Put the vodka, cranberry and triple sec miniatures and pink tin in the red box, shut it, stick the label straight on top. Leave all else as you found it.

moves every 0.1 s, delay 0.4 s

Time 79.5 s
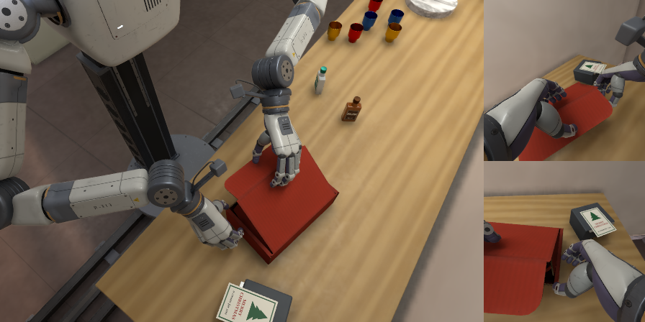C559 R497681319532585541543525413052t515513624i521580625m504580625r488581621l472583610e388635311 L518660342471591470448511585064t515493624i521414625m504414625r487413622l473411609e553617453

R500504501500500501500t498503500 L505509495493500494500
Rt497503500 L505506495492500493500
Rt497504500 L504504496492500493500t499497500
L506505494495500495500e497507501
Rt497504500 L509508491497500498500t498496500e499502497
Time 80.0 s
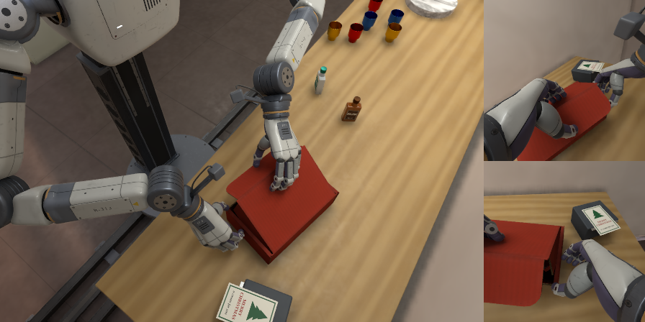C559 R498684319533585542545525414054t517511624i521580625m504580625r488581621l472583610e387636312 L519665341474591468452517586066t516495624i521414625m504414625r487413622l473411609e552619454

Rt496503500 L510513489500500500500t498495500e498502494
R501504499t496503500 L508517491t497494500e496505494
L502519497497500497500t498494500e491515502
Rt501500500 L498518503492500493500t498494500
Rt502498500 L495515505492500493500
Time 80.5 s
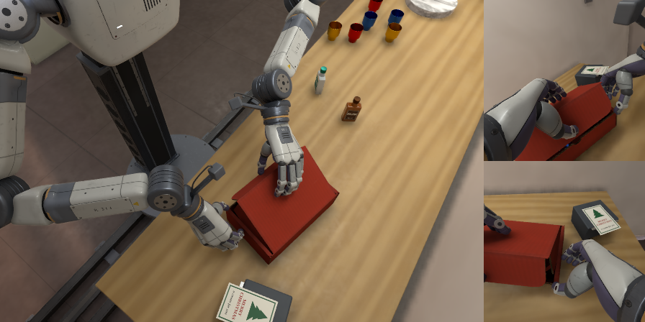C559 R498684319532585542545525415053t516513624i521580625m504580625r488581621l472583610e387636312 L522667337481589459454529584067t516496624i521414625m504414625r487413622l473411609e550624456

L496512504494500495500
L498507502496500497500t498494501m500504500
Lt498494501r500502500
Lm500505500r500503500
Lt498493500m500506500
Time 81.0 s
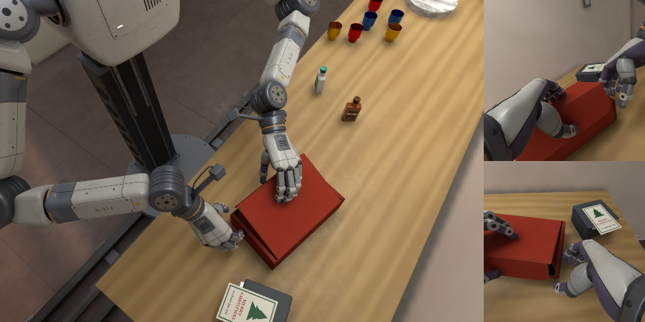C559 R498684319532585542545525414051t514514624i521580625m504580625r488581621l472583610e387636312 L522675337488586451457540581066t515494624i521414625m504411625r487412622l473411609e544632458

R499499499 Lt498496500i500498500m500504500r500501500
R497492496
R494484493500499500500
R497479487497493499500 Lr501500500
R503479483495487499500 Lt498497499
R508484484494484499500
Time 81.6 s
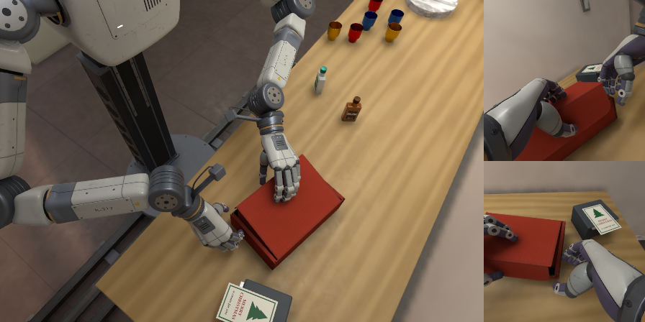C559 R498684319532585542545525414052t515513624i521580625m504580625r488581621l472583610e387636312 L522676337490585449458543580066t515493625i521413625m504411626r487412622l473411609e542635460

R512489487494483498500 Lm500504499
R514491489493483498500
R516492491493483498500 Lt499496500r499500500
R517493493493483498500
R518495493493483499500
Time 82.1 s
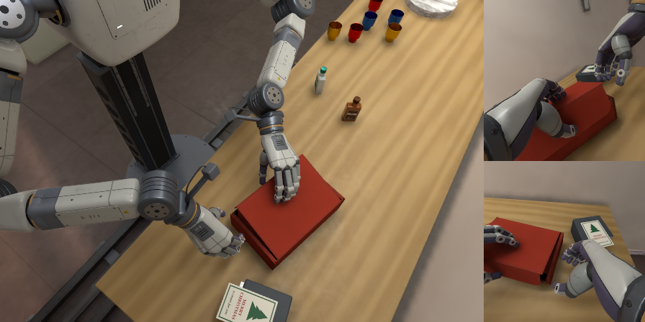C559 R497675312527587541559519421052t515513624i521580625m504580625r488581621l472583610e386629308 L522676337490585449458543580067t515494624i521412625m504411626r488412622l473411609e542635460

R518496494493483499500e519493494
R518496494494483498500e519493494 Lr500500499
R519497495494483498500
R519498496493484498500 Lr500499500
R519499496493483498500 Lm500504500r500500501
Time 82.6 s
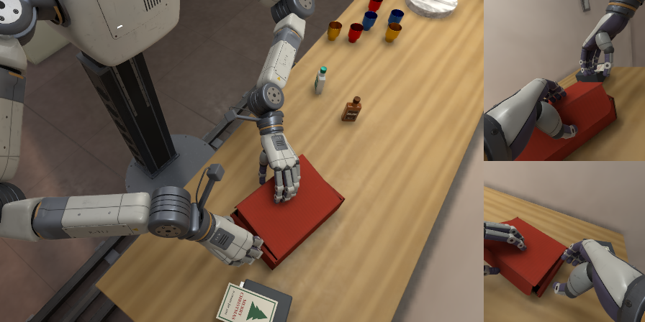C559 R505671307517592536581508442052t515513624i521580625m504580625r488581621l472583610e394626304 L522676337490585449458543580068t515495624i521412625m504411625r487411622l473411609e542635460

R519499496493483498500 Lt499497501
R519500497493483499500
R519501497493483499500
R519501498493483498500
R519502498493483498500 Lt499496500
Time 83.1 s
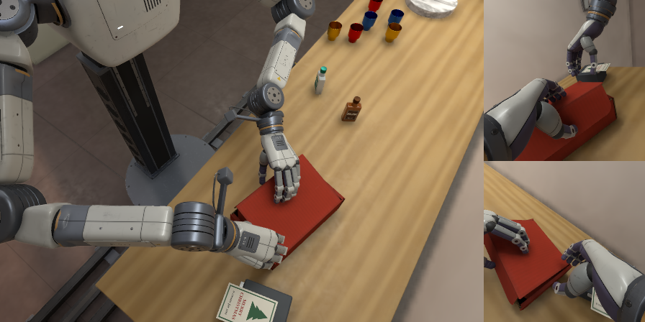C559 R515670304509595529595500470052t515513624i521580625m504580625r488581621l472583610e405623302 L522676337490585449458543580068t515495624i521412625m504412625r487411621l473411609e542636460

R519503498493483498500
R519504498493483498500 Lm500503501
R518505499493483498500
R518506499493483498500
R518508500493483499500
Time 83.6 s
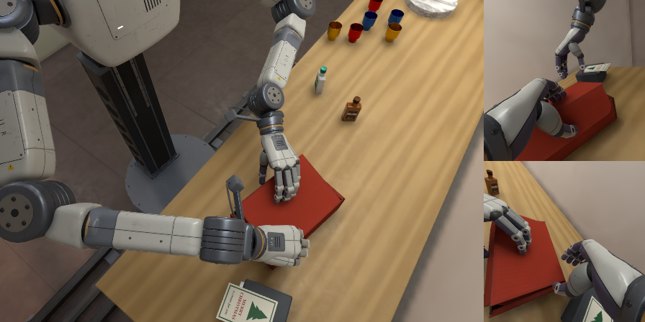C559 R525670303504598519600496502052t515513624i521580625m504580625r488581621l472583610e418622304 L522676337490585449458543580068t515495625i521412625m504412625r487411622l473411609e542636460

R518509500493483499500
R517511500493483498500
R514515501493484498500 Lt498496499m500502499
R509521502494488499500
R505526504496492499500 L500501499t498495499
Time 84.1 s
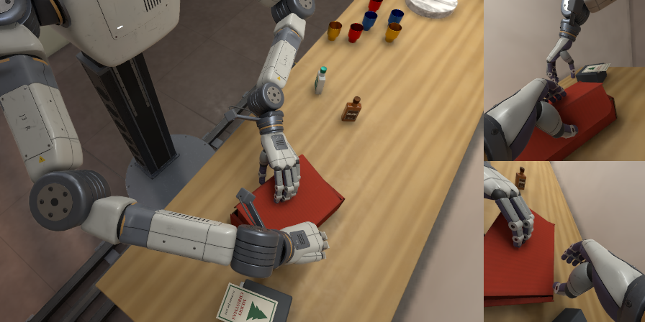C559 R535673302502600507594495534052t515513624i521580625m504580625r488581621l472583610e434621308 L522676337490585449458543580068t515495625i521412625m504412626r487411622l473411609e542636460

R500522505 L500497499
R496513506500498500500 L501492498501501501500
R496504503 L502489496502501502500
R498502502500500500500 L503488495503501503500t499496501m500501500
L504487495505501505500m500498500
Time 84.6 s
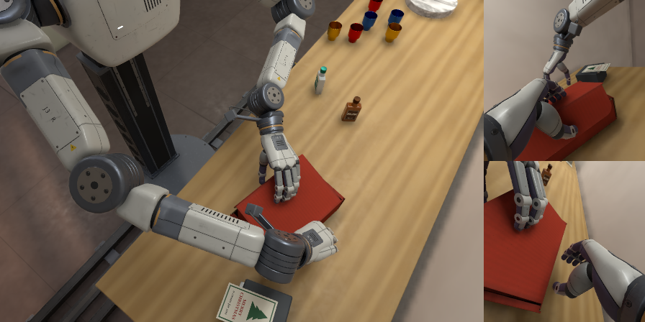C559 R541682302504600497582498557052t515513624i521580625m504580625r488581621l472583610e446621316 L522676337490585449458543580068t515495624i521412625m504412625r487411622l473411609e542636460

Rt502499500 L505486494506501506500
L506487492507500506500e514473484
L507489491508500506500t500494500
Rt503499500 L507494491506500505500
L506499492504500504500
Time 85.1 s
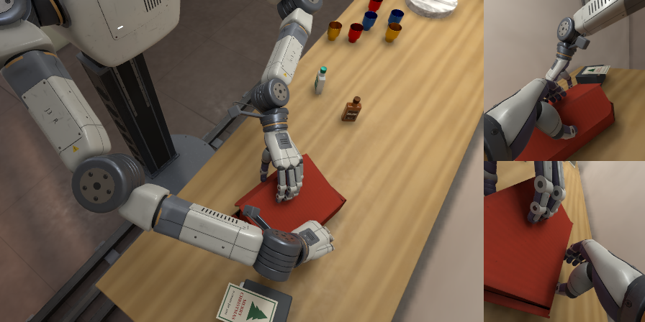C559 R540685304505600497582498558052t514514624i520581625m504580625r488581621l472583610e445623316 L523671336485587454457536583068t514495624i521412625m504414625r487411622l473411609e547629457

Ri501499500 L504500494
Rt503499500i502499500
Rt504499501 Lt500493501
Lt500492501
L501501498500501500500
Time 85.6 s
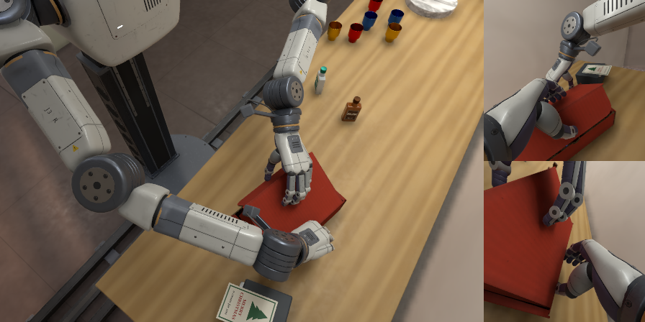C559 R540685304505600497582498558052t514513624i520581625m504580625r488581621l472583610e446622316 L525667333476590464454522586069t515496624i521412625m504412625r487411622l473411609e552619450

L503504496502501502500
L505508493503501502500t500492500
Rt504500500 L504511494500500500500
L501514497496500497500
L497516501492500493500
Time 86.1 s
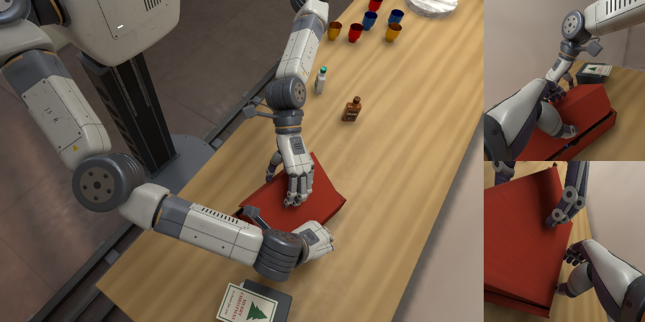C559 R540685303505600497582498558053t515513625i521580625m504580625r488581621l472583610e446622316 L526667332475590465454521586069t515496625i521412625m504412625r487411622l473411609e552618449

L496515503490500491500
Rt503500499 L495513504490500492500
L497509503493500494500
L498506501496500496500t499495500
Rt503500500
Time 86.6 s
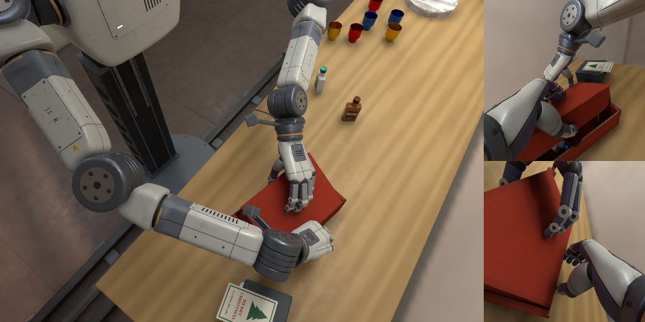C559 R540685303505600497582498558052t515513625i521580625m504580625r488581621l472583610e446622316 L527673331477590463455524586067t515494625i521412625m504412625r487411622l473411609e550622449

Lt499496500m500501501
hold
Rt501505501i500495500m500495500r500495500l500496500 L500500499500500501500t499502500i500494500m500496500r500495499l500496499
Rt500505501l500491500 L499499500505500505500t498508500i500491500m500490500r500491500l500493498
Ri500495500m500495500r500495500 L499497500510501509500t498509500l500494498e516473487
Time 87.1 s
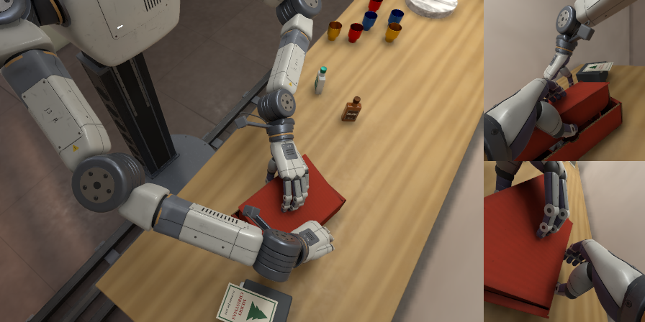C559 R540685303505600497582498558052t515513624i521580625m504580625r488581621l472583610e446622316 L526676332486587453458537583066t516493625i521412625m504411625r487411622l473411609e545631454

Rt500504500i500495500m500495500r500495500l500497500 L499496501512500509500t498507500m500495500l499495498
Rt500505500i500495500l500498500 L499498503511500507500
Rt500501500i500498500m500499500 L496500504510500505500t500501500m500501500
R500498500t501516497i500492499m500496499 L496502504510499503500t501499500m500502500r500501500e506483488
R502491496t503530491i500484497m500491498 L496505503509499502500r500503500
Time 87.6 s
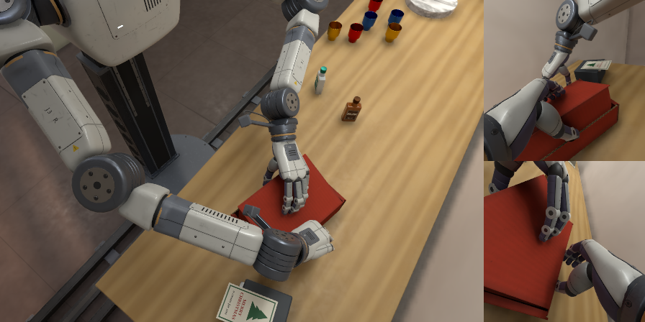C559 R540685304505600497582498558044t515517625i521577625m504575625r488575621l472575610e446623316 L525676332478590462456526586085t515503624i521403625m504402626r487402622l473404607e548626451

R502483491t503530490i500484496m500491497 L497506502509500501500m499505500
R493477488500503499500t499488502i500505501m500503501e485492484 L497508502509500501500r500504500
R482475485500506497500e466496476 L497508502508500501500m499506500r500505501
R471480483500510494500 L497509501508500500500m499506501
R467486485501514492500 L498508500507500500500
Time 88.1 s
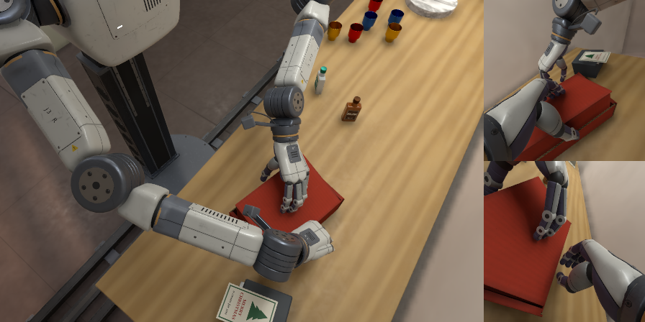C559 R540683303505600497582498558009t517540620i521563624m504566624r488572621l472574610e446622316 L524676334473593477454508588087t515503624i521403625m504399625r488399621l472402606e552616445

R465491487502516490500 L498508500506500500500m500505501r499505501
R466494489502516490500 L498507501504500500500
R466496490502516489500 Lm500503500
R467498491502515488500 L499504501502500501500
R468500491503515488500 Lm500501500
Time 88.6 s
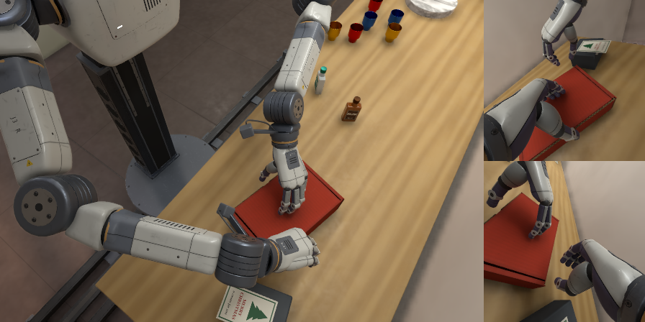C559 R528673295513599496590490543034t515523624i521571625m504571625r488572621l472574610e426622306 L523678335474596488454498589085t515503624i521403625m504403625r488402621l472402606e552613440

R470502491503514488500 Lm500499500
R471505491503514487500e456500506
R472506491502513486500 Lm500498500r499505501
R473507491502513486500 Lm500498500
R475508492502512486500 Lm500498500
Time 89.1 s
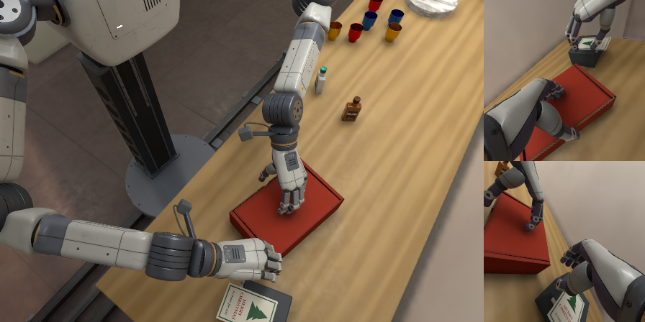C559 R511671290533594493594468514034t515522624i521571625m504571625r488572621l472574610e395626304 L523679335474596491454496589084t515503624i521403625m504406625r488401621l472402606e551613438

R476510491502512485500 Lm500498500
R477512490501512485500 Lm500498500
R478514490501512485500 Lm500498500r500506501
R479515489501512486500 Lm500498500
R483517487500509489500 Lm500498500
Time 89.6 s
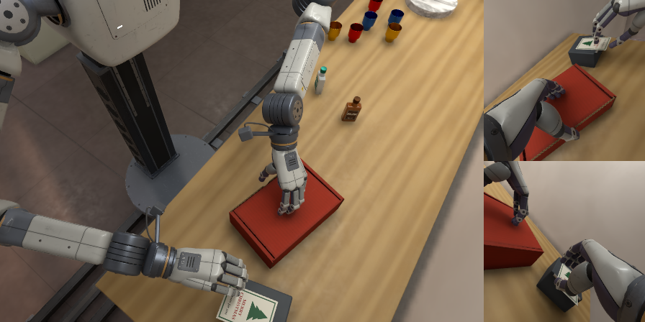C559 R496674285554583486583445491034t515522624i521571625m504571625r488572621l472574610e374627310 L523679335474596491454496589085t515503624i521403625m504404625r488401621l472402606e551613438

R487517487500505493500 Lr499506501
R493510491500502497500
hold
hold
hold
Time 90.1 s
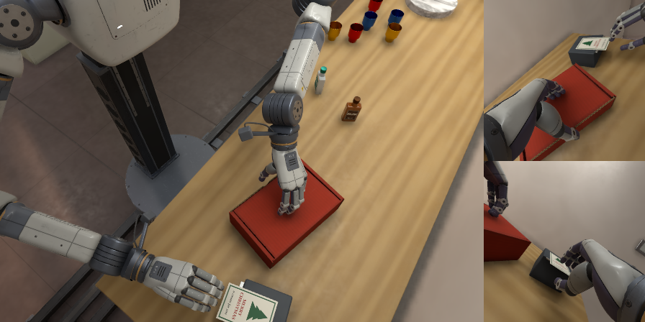C559 R486681279569568475564427476034t515522624i521571625m504571625r488572621l472574610e366634319 L523679335474596491454496589085t515503624i521403625m504402625r488402621l472402606e551613438

R507500498t500505500i500495500m500495500r500495500l500496500 L501495502501501501500
R513501495500501500500 L503487503501503501500
R516500495i500495500m500495500r500495500l500496500 L511485503500508499500m500501500r500499500
R516500495t500503500i500495500m500495500r500495500l500495500 L517491505500514497500r501496500
R516500495499500500500t500503500i500495500m500495500r500495500l500495500 L521496506499518497500r501496499
R514500496t500503500i500495500m500495500r500495500l500494499 L522498507499518497500
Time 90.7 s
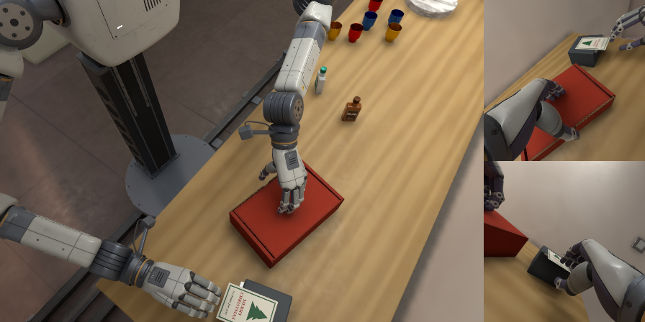C559 R486682277569567474563426476030t515524624i521569625m504569625r488570621l472572610e367634318 L523677335474596492455496589086t515503624i521403625m504401625r487406622l472402606e552612438

R508500498t500503500i500495500m500495500r500495500l500494499 L523498507499518497500r500499500
Rt500503500i500495500m500495500r500495500l500494500 L523498507499518496500r500499500e504488503
Rt500504500i500495500m500494500r500495500 L522498507499518496500
Rt500504500i500494500m500494500r500495500l500495500 L521498506499518496500
R500500499t500504501i500494500m500499500r500495500l500494500 L521499507499519497500
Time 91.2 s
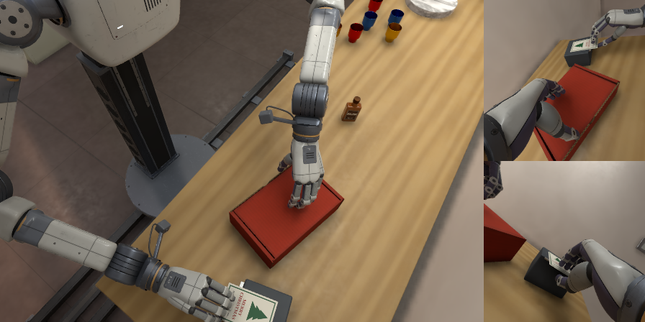C559 R495682275569567473562426476017t515529624i521561625m504561626r488562621l472564609e374637318 L533674338477597497481498598085t515503624i521403625m504402625r488403621l472402606e555605442

R500499499t500504500i500495500r500495500l500495500 L522499507499519497500
R502492499499500497500t500505500i500499499r500496500 L521499507499518496500
R505481498498500493500t500508499 L521499507499519496500
R507469497496500490500t500507498i500496498m500498499r500495500l500496500 L522498507499519496500
R510463498495501488500t500508497i500494499m500497499l500496500 L522499507500518496500
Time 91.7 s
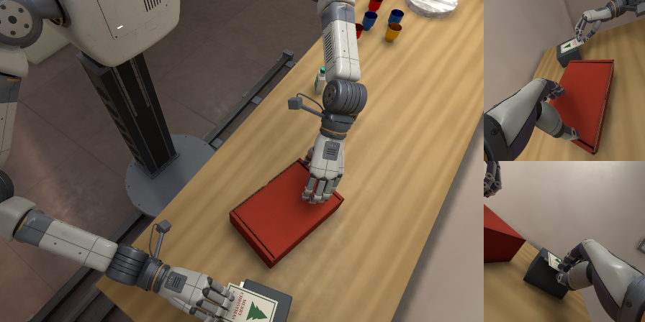C559 R494682275569567473562426476007t515533625i521554626m504556626r488554622l472555609e375638318 L546673342484599502515500599085t515503624i521403625m504402625r488402622l472402606e556603443

R512463507495502488500t501509496i500492498m500496498 L521499507500518496500
R515467520496504489500 L519498507499517496500
R520480534497508493500i499493497m500497499l500499500e513544547 L516498506499514497500
R523493544499511497500e524557571 L512499504499510498500
R523500549500512499500e532554583 L507500502500505499500
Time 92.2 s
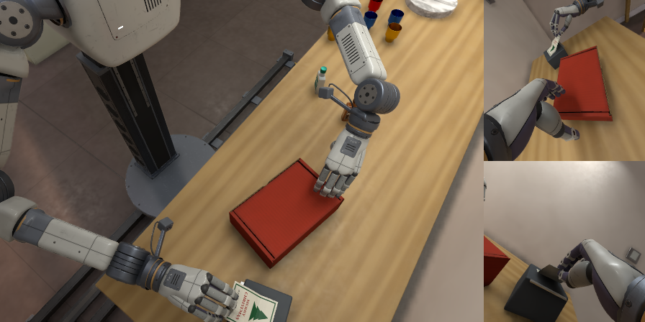C559 R498668274578554468550416480000t515540624i521550625m504554625r488548622l472550609e375638318 L558672346492600505547500588085t515503624i521403625m504402625r488402622l472402606e555607441

R523501551499512500500i499494498m500498499e537541586
R523500550499512500500e537525574
R524500550499512500500e529513549 L500500500
R525500550499512500500e522505525
R524501549499512500500e522502512
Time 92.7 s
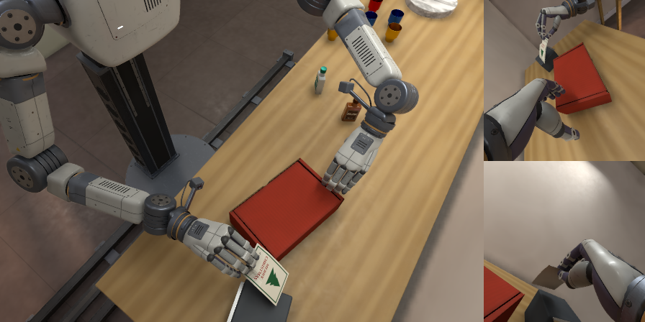C559 R509661294576546454539411475000t515539623i521550625m504553625r488547622l472549609e384660346 L564671348496600505563499578085t515503624i521403625m504402625r488402622l472402606e553607435

R524502549500512500500e526501506
R523501547500511501500e530500504 L500500500
R518500538500509501500e527499505
R513501527500506500500e521498509
R507501514500503500500e511499508
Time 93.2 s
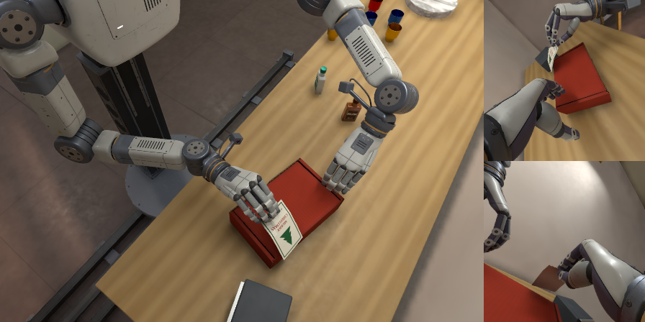C559 R522661320564545438532411468000t515539623i520550625m504553625r488547622l472549609e400667370 L564671348496600505562498578085t515503624i521403625m504402625r488402622l472402606e553606435

hold
hold
hold
hold
R501503498502500497500
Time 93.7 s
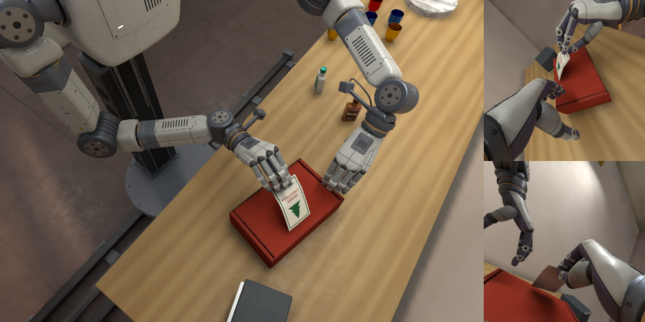C559 R529661335555546430529411464000t515539623i520550625m504553625r488547622l472549609e412667373 L564671348496600505562498578085t515503624i521403625m504402625r488402622l472402606e553606435

R502506496505501494500i500493497
R501510497506501493500
R498514501507501493500
R494519506506500497500
R492520510504499501500
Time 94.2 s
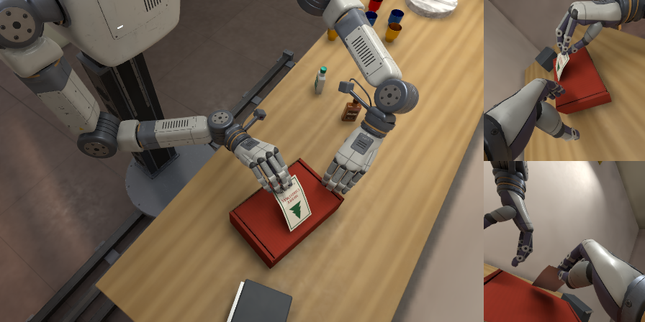C559 R530662334557545431526411463000t515539623i521550625m504553625r488547622l472549609e412667373 L564671348496600505562498578085t515503624i521403625m504402625r488402622l472402606e553607435

R492520509503499503500
R493519507504500503500
R496516505504500503500
R497513504503500502500
R498509502m500499500r500498499
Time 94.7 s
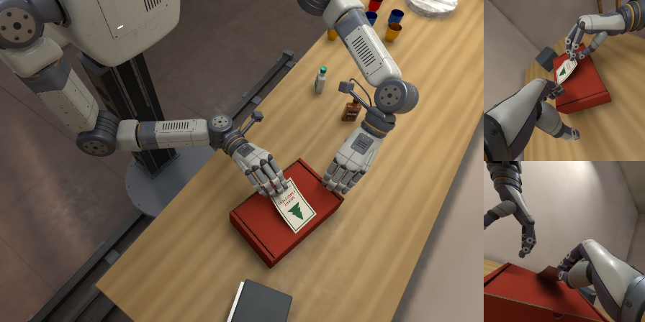C559 R527671336559549436521414454000t515539623i521549625m504553625r488547622l472549609e411667374 L564671348496600505562498578085t515503624i521403625m504402625r488402622l472402606e553607435

hold
hold
hold
Lt505498501i500497499
Lt533479500i501489497m500491500r500496500l500499500
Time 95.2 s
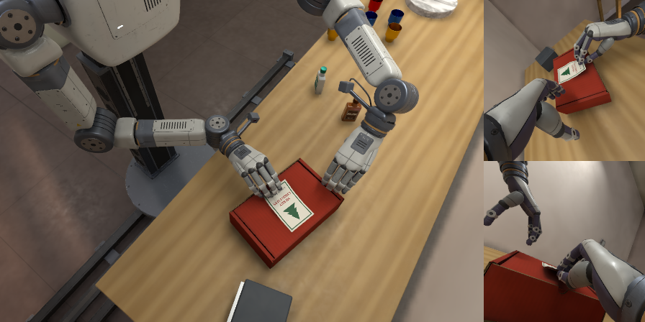C559 R526678339557554438524417450000t515538624i521549625m504553625r487548622l472549609e409667377 L564671348496600505562499578085t515503624i521403625m504402625r488402622l472402606e553607435

Lt555451487i503470487m500474496r499488497l498495497
Lt551427468i505461477m500458488r497470489l493485491
Lt517419454i504471480m500457479r495462481l490479484
Lt486437460m500476485r496473485l491481484
Rt501509497i499493497r501496498 Lt478465478i501494494m500490491r498488490
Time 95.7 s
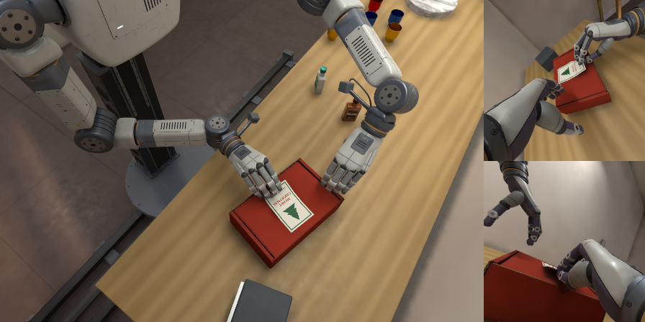C559 R526678339557554438524417450000t515538624i521549625m504553625r487548622l472549609e409667377 L564671348496600505562498578082t536493626i522395623m504397626r488400622l472402606e553607435

Lt489490494i501495495m500495494r499493492
Lt494497500l498496495
R500500500500499500500 L497504499498501500500r500496497
R500500500500497500500 L492510496496501501500r500499499
R499501500501497500500 L485519493493501503500t499499499e496514504
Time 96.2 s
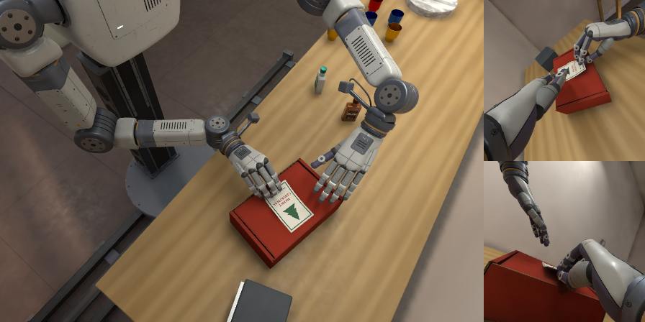C559 R526678339557554438524417450000t515538624i521549625m504553625r487548622l472549609e409667377 L564671348496600505562498578028t559398575i526359600m504351606r483361603l462382591e553607435

R500501500501498500500 L479527490489502504500e493522504
R500500500 L477532489488502504500t501500499r500499499e490527504
Re500500496 L478532489488501503500t500500499r500499500e488528501
L484529493491501503500
L493525498
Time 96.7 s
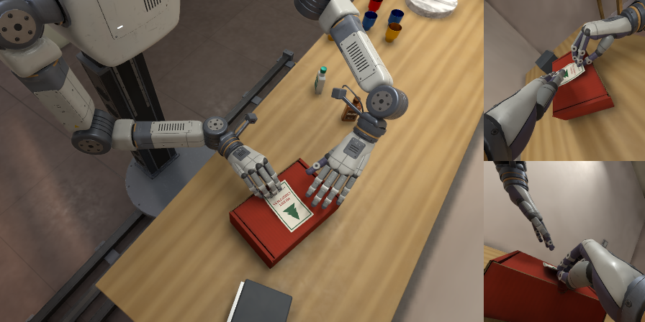C559 R525678339559554440525417450000t516538624i521549625m504553625r487547622l472549609e407668376 L559677346493600497564507577030t556397575i527356597m504347602r482356598l461381590e552610436

L501520502
L505517504
L505515505i499503503m500501502r500499499
Li499503504m500503504r500500499
L503509503m500505506l500497497
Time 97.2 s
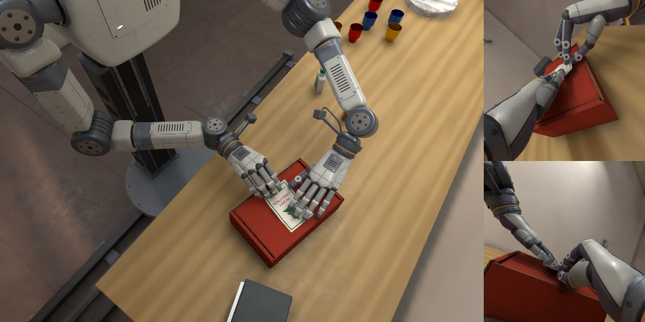C559 R525678339560554440526417450000t516538624i521549625m504553625r487547622l472549609e407667375 L551692342488598482564521573030t556396574i527356596m504346601r482355598l461381590e546623436

Li499506506m500504506r500502502l499497496
Li499506507m500505506r499503503l499497496
Rt500505499i499496499r501498499 L504509502i499507507m500506507r499503503
R501500499t499500500i500499500r500499500 L505511502i500505505m500508509r499504503l500500499
R502500498t500498500i500502500m500502500r500502500l500502500 L505512502i500505506r499503502
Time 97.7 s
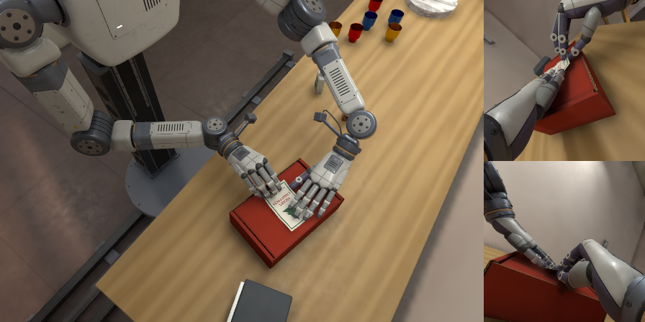C559 R525678339560554440525417450000t516538624i521549625m504553625r487547622l472549609e407667375 L552694342486597479565525572034t556396574i527352592m504343597r483353595l461379587e544625435

R502499498t500496500i501507501m500505500r500505500l499504500 Li500506506m499507509r498504503
R502499498t500490499i501519501m500512500r499515499l500513500 Li500506507m499508509r498503502
R502499499t500479499i500527500m500515500r499529501l499522501 Li499506507m498509510r497504503l500498497
R502498499t500478499i500520499m500516501r500522500 Li499507508m498510511r497502501
Rt500482499i499511499r501511500l501514499 Li499507509r497503501l499497496
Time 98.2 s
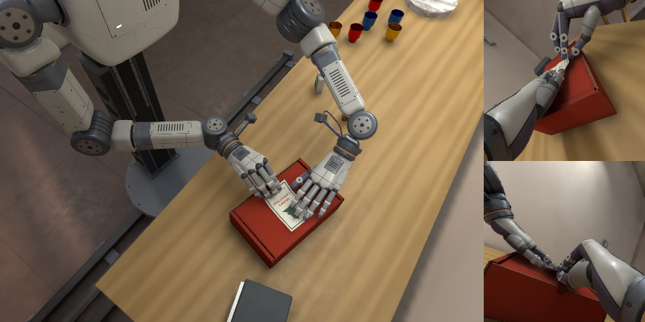C559 R525678339560554440525417450001t516535624i521548625m504554625r487549622l472550609e407667375 L552695341486597478565526572033t556396574i527354592m505343597r484353595l461379588e543626434

R499500504t499485499r501502499l501507499 Li499507509m498510511r496501499
R497500507t499486500m500502500 Lm498510512r496501499l499497495
R494501511t499487500 Li499509510m497511512r498503502l499497495
R491501514t499488500l500501500 Li498510511m496512514r499502502
R488498514 Li496511512m495514515r500502502l499497496
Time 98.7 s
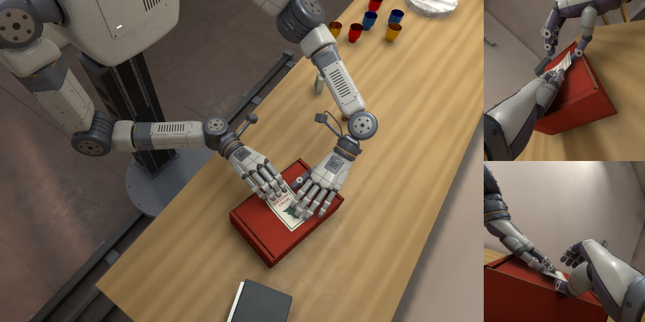C559 R526676337560553440525417451039t516519623i521574625m504573625r487575622l472574610e408667374 L552695341486596478565526571033t556396574i527354593m505343597r483353594l461379588e543626434

R486494512t499489500 Lm494514515r500502502l500499498
R486493498502499505500e483500496 Li496511512m493515515r501502502
R487496480503497511500t500504501e483499476 Li496511512r502501502l500499498
R487498466505496514500t501512501e484497460 Li495511512m493515515r502501502
R487500461505495515500t499513501e485495458 Lm493515515r501497497
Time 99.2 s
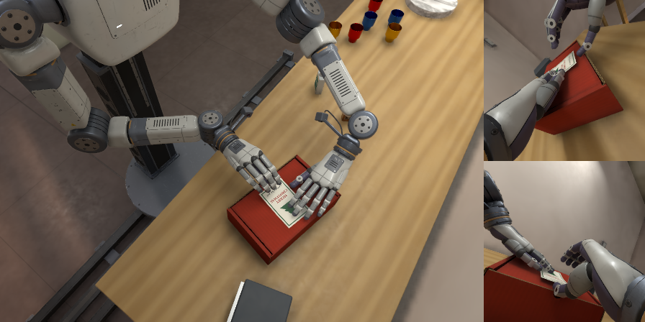C559 R522674343560553440525417451049t515510623i521574625m504574625r487575622l472577609e405668377 L552695342485596477565527571032t556396574i529355594m507344598r480354594l460377585e543626434

R489503465505495514500t500508500 Li495510510m493516515r502501502
R492509472504496510500 Li495509509m492516515r501501502
R494513478502498507500 L509513505r501502504
R497516485 L516512512i496510510m493516515r500500501
R500514492 L514512520r500501501
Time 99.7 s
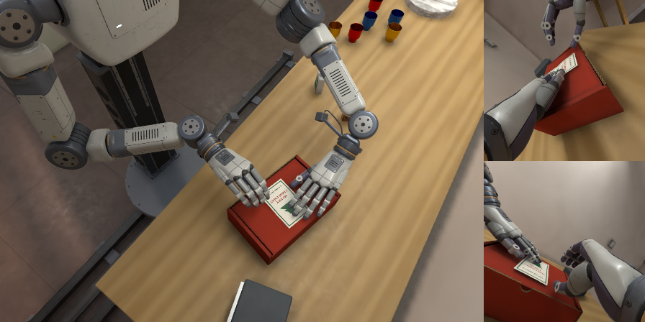C559 R513673330551569448544427447042t515517625i521574625m504574625r487575622l472577609e396666364 L552694342485596477566527570031t556396574i528356597m506345600r482354595l460378587e543626434

R501509497 L502512528m496517515r500501501
Rt497494501 L491513532m498517516e512498539
Rt496492502 L484514533i504510510m503516516
Rt496490502 L479515530i506510510m507516515
Rt497489502 L475515524i507510510m509516515
